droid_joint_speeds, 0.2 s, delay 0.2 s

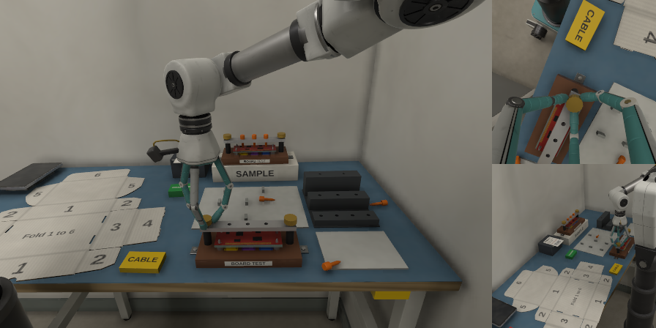R joints 48 78 -80 128 -117 71 -125, 268 -285 82, -1 0 -100, 100 -2 -1, 22, tips 0 -17 199, 17 9 199, -14 9 199. Torso joints 530. Base. Camera -218 -435 435, 91 11 -41, 10 -99 -4

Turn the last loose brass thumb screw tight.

[-0.01, 0.04, -0.01, 0.03, -0.04, -0.06, 2.08, 0.96, 0.000, 0.000, 0.000, 0.000, 0.000, 0.000, 0.000, 0.000, 0.000, 0.000, 0.000, 0.000, 0.00]
